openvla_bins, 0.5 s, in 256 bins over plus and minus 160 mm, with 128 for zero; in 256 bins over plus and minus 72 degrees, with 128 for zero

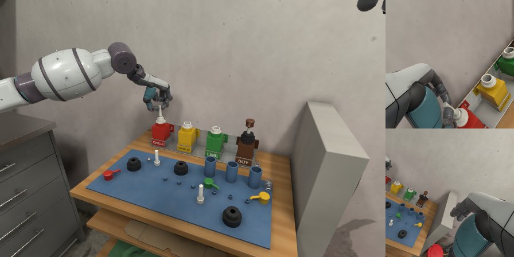R 175 -122 172, -3 90 44, 46 -38 80, 119, tips 21 -14 152, 30 130 154, 6 130 155. L -136 -76 853, 2 87 49, -67 37 -64, 0, tips 24 -43 132, 28 -70 135, 9 -56 79. Camera 472, 2 -90 -44

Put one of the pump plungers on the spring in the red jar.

128 128 128 128 128 128 255 128 128 128 128 128 128 128 128 128 128 136 133 128 128 128 1 128 128 128 128 128 128 128 128 128
